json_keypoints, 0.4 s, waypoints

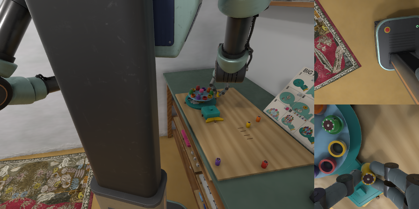R 539 -273 129, -1 0 -100, -23 -97 0, 9, tips 0 -14 145, 12 12 146, -12 12 147. L 160 282 110, 0 0 -100, -17 -99 0, 126, tips 0 75 145, 12 -74 147, -12 -74 147. Base. Camera -372 -173 608, 81 24 -54, 26 -97 -4
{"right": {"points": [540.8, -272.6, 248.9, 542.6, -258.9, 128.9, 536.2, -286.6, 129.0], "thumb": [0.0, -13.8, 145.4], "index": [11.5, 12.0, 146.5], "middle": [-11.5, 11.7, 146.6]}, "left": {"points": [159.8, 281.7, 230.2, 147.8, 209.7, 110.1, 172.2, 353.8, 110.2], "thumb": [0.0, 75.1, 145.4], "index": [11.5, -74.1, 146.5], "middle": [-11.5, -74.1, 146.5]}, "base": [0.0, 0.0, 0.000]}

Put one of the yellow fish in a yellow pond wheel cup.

{"right": {"points": [577.6, -231.9, 240.5, 578.9, -222.4, 120.5, 574.4, -241.9, 120.6], "thumb": [0.0, -5.9, 142.4], "index": [11.5, 6.5, 144.3], "middle": [-11.5, 5.3, 144.4]}, "left": {"points": [159.5, 281.8, 230.1, 147.7, 210.0, 109.9, 172.1, 354.0, 110.2]}}
